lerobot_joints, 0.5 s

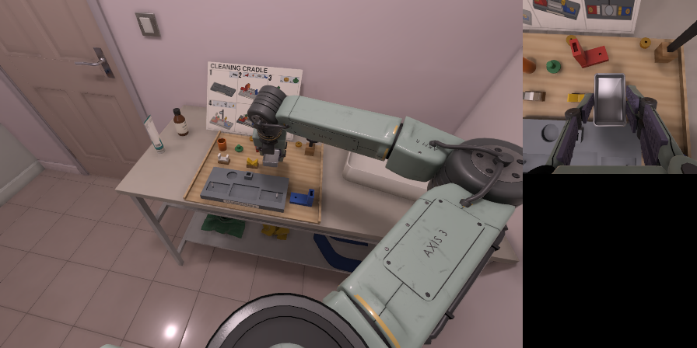R joints 43 101 -89 116 -105 77 71, 753 130 89, 44 4 -90, 10 -99 0, 49. Torso joints 548. Camera 232 21 569, 65 18 -74, 26 -96 0
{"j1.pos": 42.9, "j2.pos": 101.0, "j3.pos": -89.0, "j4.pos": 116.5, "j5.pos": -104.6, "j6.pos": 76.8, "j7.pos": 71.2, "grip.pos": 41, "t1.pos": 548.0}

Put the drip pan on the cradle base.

{"j1.pos": 51.8, "j2.pos": 95.8, "j3.pos": -83.3, "j4.pos": 122.1, "j5.pos": -89.7, "j6.pos": 68.0, "j7.pos": 18.9, "grip.pos": 37, "t1.pos": 548.1}
